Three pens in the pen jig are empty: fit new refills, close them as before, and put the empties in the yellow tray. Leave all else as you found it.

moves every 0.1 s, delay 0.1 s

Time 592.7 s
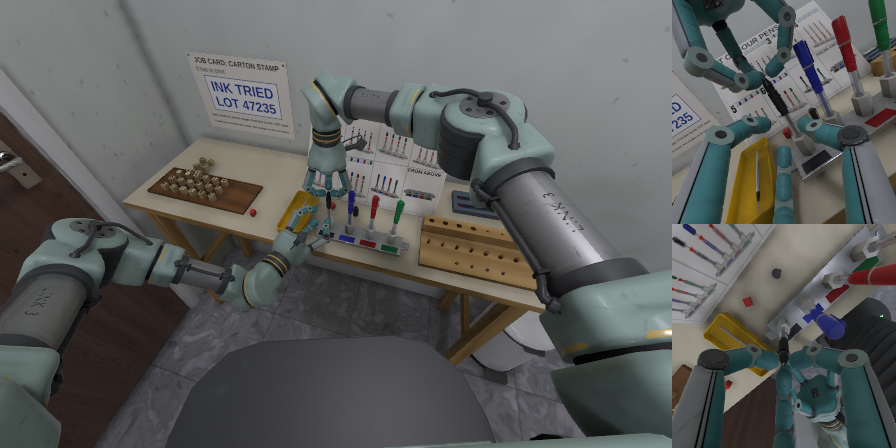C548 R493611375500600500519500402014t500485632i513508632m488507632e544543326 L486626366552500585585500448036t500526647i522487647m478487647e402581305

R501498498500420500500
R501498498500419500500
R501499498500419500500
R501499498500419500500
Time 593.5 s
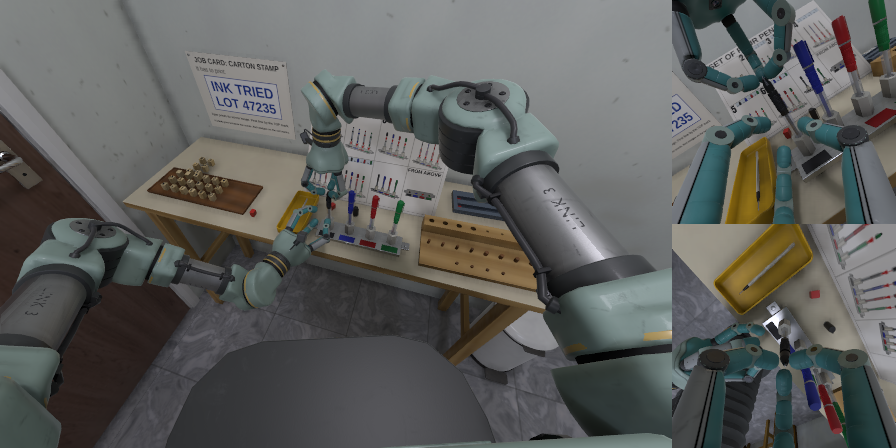C548 R493611375500600500594500535014t500485632i513508632m488507632e543540326 L486626366552500585585500448036t500526647i522487647m478487647e402581305

R501499498500422500500
R501504498500435500500
R501509498500453500500
R501509498500472500500
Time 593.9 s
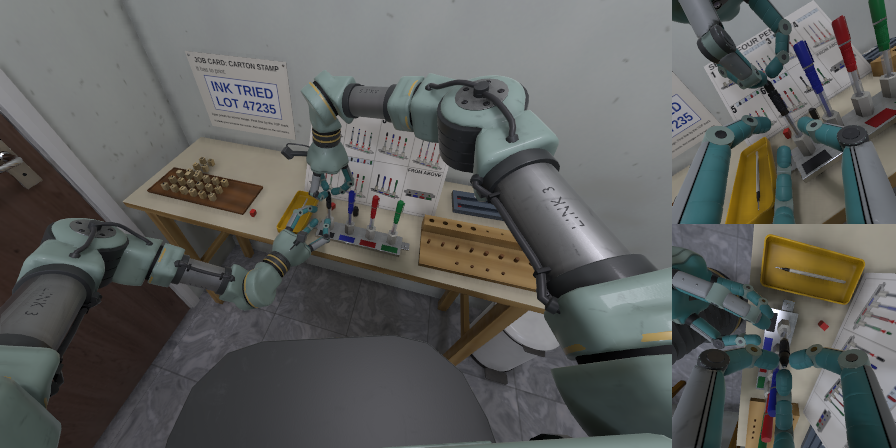C548 R493612375500600500546500589014t500485632i513508632m488507632e543540326 L486626366552500585585500448036t500526647i522487647m478487647e402581305

hold
hold
hold
hold
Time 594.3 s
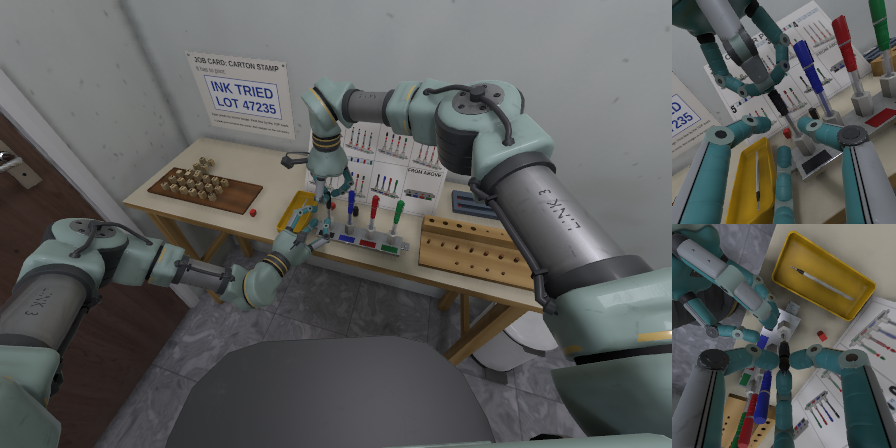C548 R493614375500600500535500594014t500485632i513508632m488507632e543541326 L486626366552500585585500448036t500526647i522487647m478487647e402581305

hold
Rt500504501i496498500m504498500
hold
Rt500505500i496497500m504498500
Rt500502498i497498498m503498498
Rt500506495i492495493m508495493
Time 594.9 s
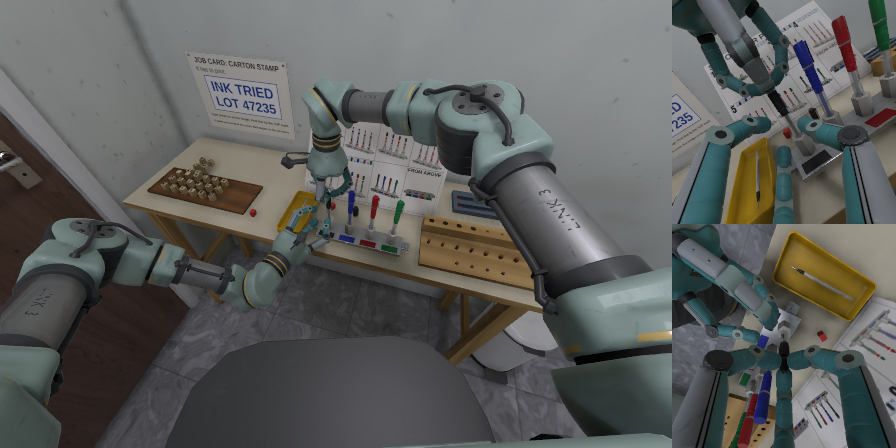C548 R493614375500600500535500594008t500488633i511506633m490506633e543541326 L486626366552500585585500448036t500526647i522487647m478487647e402581305

Rt500509493i486492488m514492488
R501497498500504500500t500511492i485491487m515491487
R501494498500512500500m514491488
R501493498500528500500i485492488
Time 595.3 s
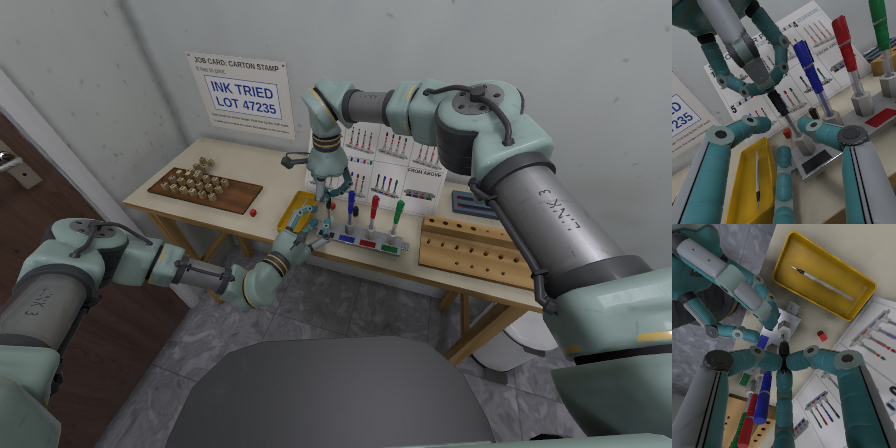C548 R493614375500600500537500593007t500489632i510505632m491506632e543541326 L485626366552500585585500448036t500526647i522487647m478487647e402581305

R501494499500548500500
R501496499500564500500e498508500
R501498498500574500500
R501498498501579500500
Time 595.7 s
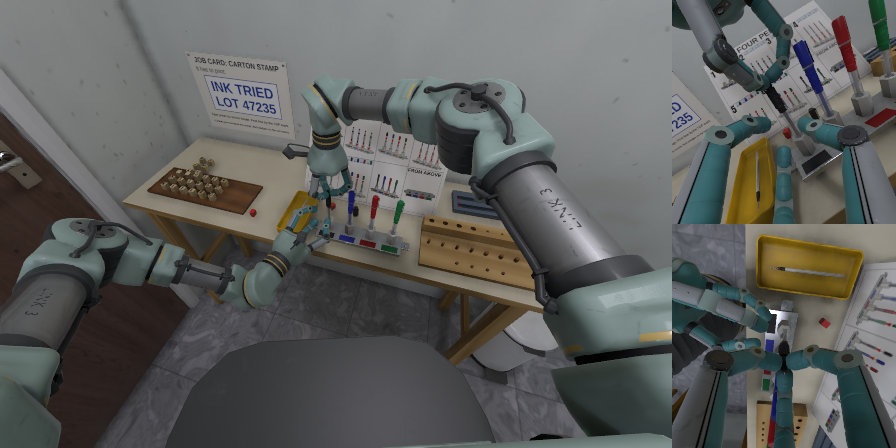C548 R493613375500600499577500564007t500489632i511505632m491506632e543541326 L486626366552500585585500448036t500526647i522487647m478487647e402581305

R502498498501580500500
R501498498501581500500
R501498498500581500500
R501499498500581500500
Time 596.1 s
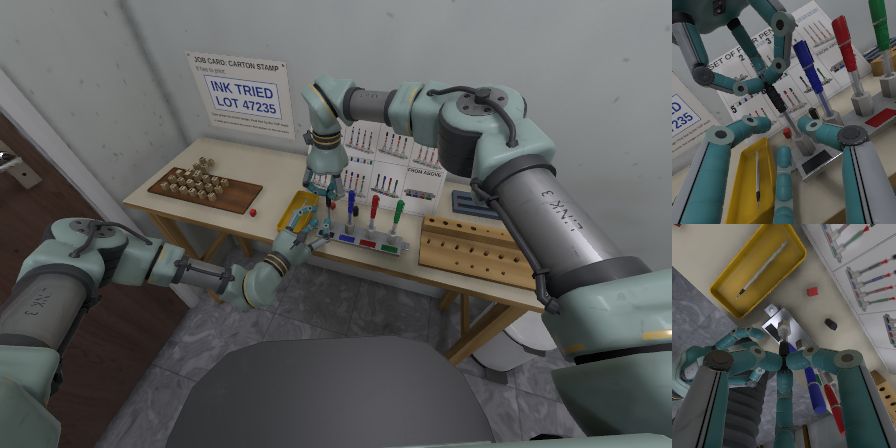C548 R493612375500600500599500483007t500489632i511505632m491506632e544542326 L486626366552500585585500448036t500526647i522487647m478487647e402580305

R501499498500581500500
R501499498500580500500
R501499498500580500500
R501499498500581500500
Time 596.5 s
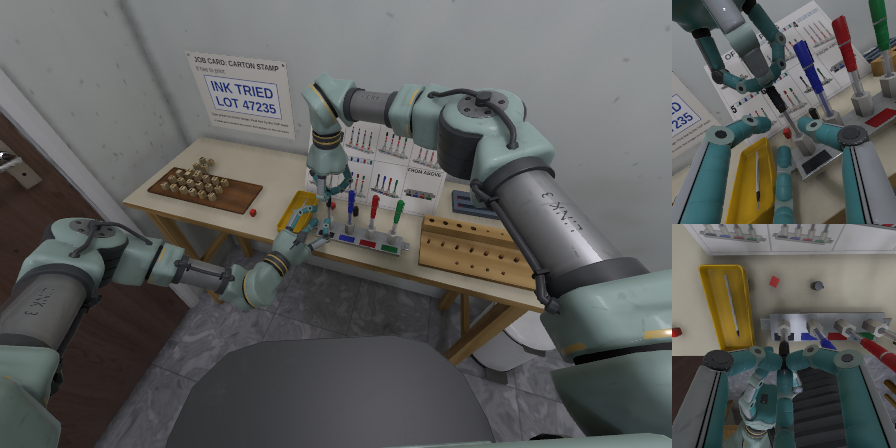C548 R493612375500600500551500414007t500489632i511505632m491506632e544544326 L485626366552500585585500448036t500526647i522487647m478487647e402580305

R502499498500581500500
R501498498500581500500
R501498498500581500500i484493487m512490488
R501498498500581500500
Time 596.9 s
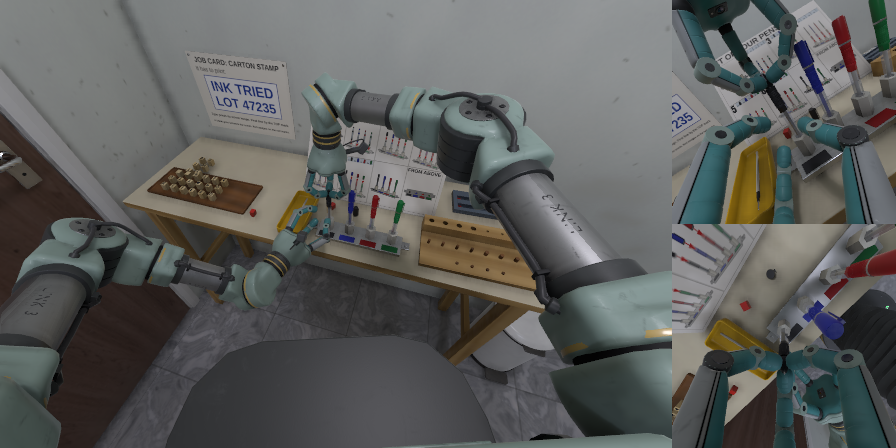C548 R493612375500600500467500406007t500489632i511505632m491506632e545545327 L485626366552500585585500448036t500526647i522487647m478487647e402580305

R501498498500581500500e498511500
R501498498500580500500
R501498498500580500500
R501499499500580500500
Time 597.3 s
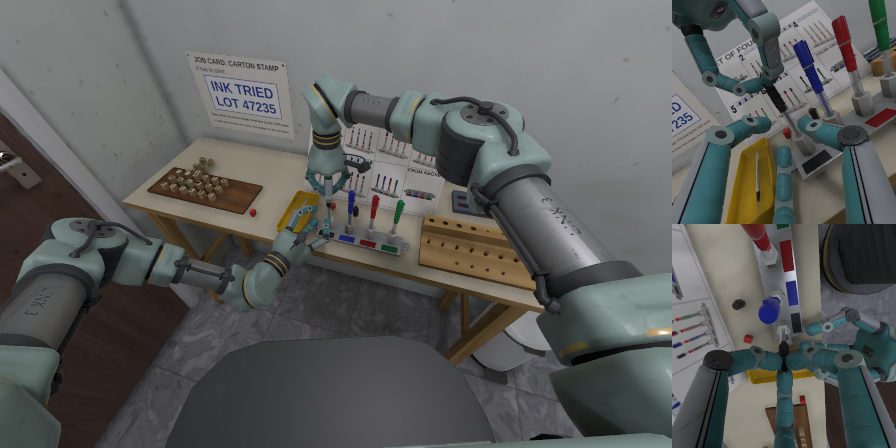C548 R493612375500600500407500464007t500489632i510505632m491506632e545548327 L485626366552500585585500448036t500526647i522487647m478487647e402580305

R501499498500581500500
R501500498500570500500
R501503498500551500500
R501505498500530500500t500505496i491497494m507494495
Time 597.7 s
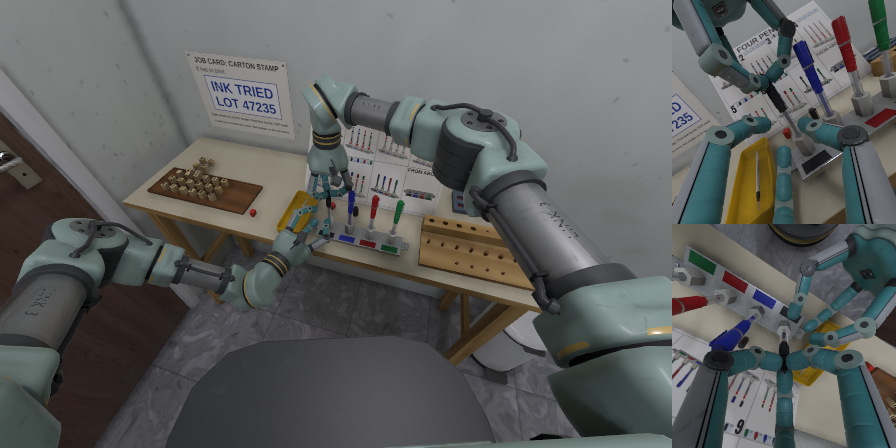C548 R493613375500600500410500544007t500489632i510505632m491506632e545550327 L485626366552500585585500448036t500526647i522487647m478487647e402581305

Rt500499500i499500500m501500500
Rt500498500i501501500m499501500
Rt500497500i503501500m497502500
hold
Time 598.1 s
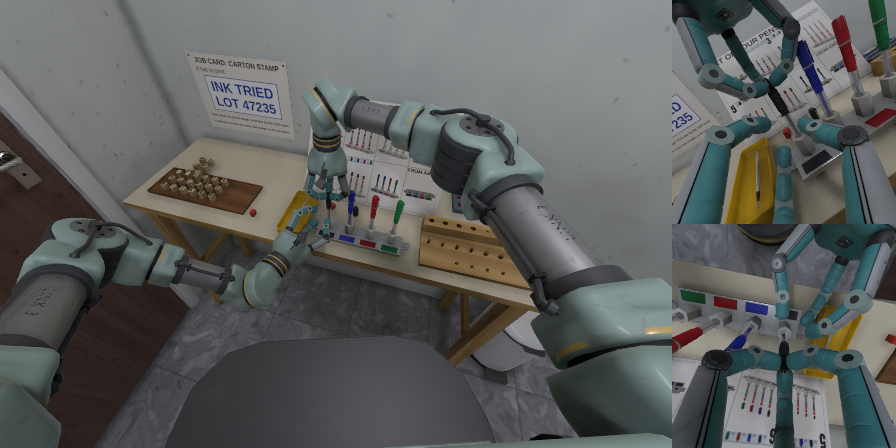C548 R493614375500600500420500560009t500487632i511506633m490507632e545551327 L485626366552500585585500448036t500526647i522487647m478487647e402581305

Ri501501500
R501495499500498500500
R501489499500494500500m499500500
R501487499500480500500
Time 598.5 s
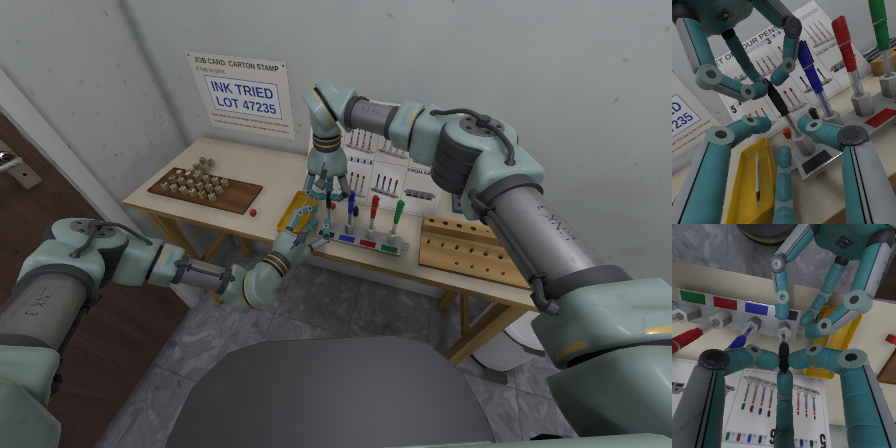C548 R493613375500600500419500558013t500485632i513507632m488508632e545550327 L486626366552500585585500448036t500526647i522487647m478487647e402581305

R501490498500458500500
R501494498500439500500
R501497498500427500500
R501498499500422501500
